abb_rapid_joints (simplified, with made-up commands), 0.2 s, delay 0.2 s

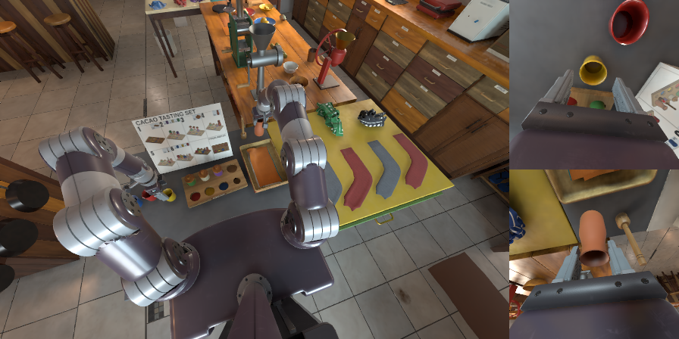R joints 7 59 8 64 5 29 -10, 658 -251 159, 34 0 -94, 0 100 0, 49. L joints 17 37 35 88 1 20 -104, 429 303 87, 1 0 -100, 100 8 0, 73. Torso joints 827. Base. Camera 7 -20 845, 47 -15 -87, -30 -96 0
T_ROB_R: MoveAbsJ [6.8,58.9,8.0,64.2,4.8,29.0,-10.4], v10, fine, tool0;
T_ROB_R: g_MoveTo 49.4;
T_ROB_L: MoveAbsJ [17.5,36.8,35.0,88.0,1.1,19.9,-103.9], v10, fine, tool0;
T_ROB_L: g_MoveTo 73.2;
Set_torso [826.7];
Set_base [0.0,0.0,0.0];

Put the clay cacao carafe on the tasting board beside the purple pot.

T_ROB_R: MoveAbsJ [4.5,48.3,13.9,77.7,4.6,20.7,-8.2], v300, fine, tool0;
T_ROB_R: g_MoveTo 44.8;
T_ROB_L: MoveAbsJ [17.5,36.8,35.0,88.0,1.1,19.8,-103.9], v10, fine, tool0;
